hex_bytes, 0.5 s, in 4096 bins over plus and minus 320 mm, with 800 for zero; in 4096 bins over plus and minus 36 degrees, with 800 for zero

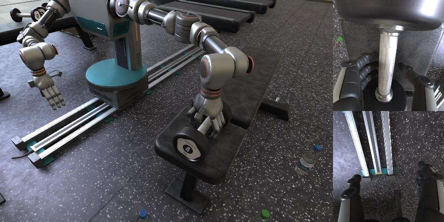R -580 603 813, 0 100 0, 79 0 -61, 126, tips 0 -75 145, 23 74 147, 0 74 147, -23 74 147. L 137 482 490, -1 100 -1, -83 -1 55, 44, tips 0 31 145, 23 -31 146, 0 -30 147, -23 -32 147. Base. Camera 935, 1 63 77, 100 -2 0

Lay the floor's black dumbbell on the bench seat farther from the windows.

8008008008008008000008008008008008008008008008008008008007FD7E265986884480262E80084F8028007B58008007AF8028007AF802800800800
